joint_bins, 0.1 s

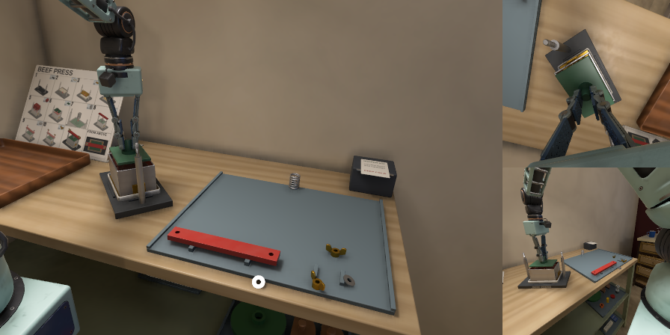R joints -29 33 -30 88 17 63 -31, 559 75 151, 0 0 -100, -44 90 0, 18. Torso joints 360. Base. Camera -173 -371 440, 90 15 -40, 18 -98 5

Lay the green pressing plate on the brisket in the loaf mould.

128 129 128 129 128 126 128 19 128 128 128 128
